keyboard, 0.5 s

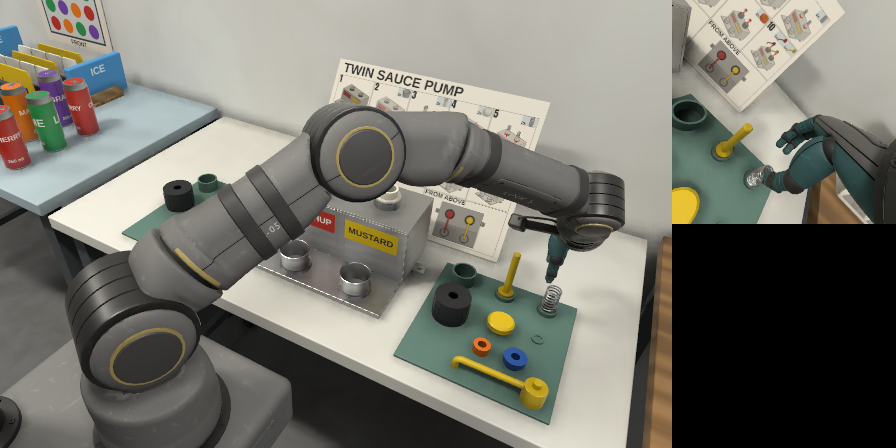R 351 523 592, -1 100 0, 49 0 87, 35, tips 12 16 104, 20 63 106, 5 63 105. Base. Camera 616, 1 60 80, 100 -2 0

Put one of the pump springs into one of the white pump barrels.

> d6 f14 s3
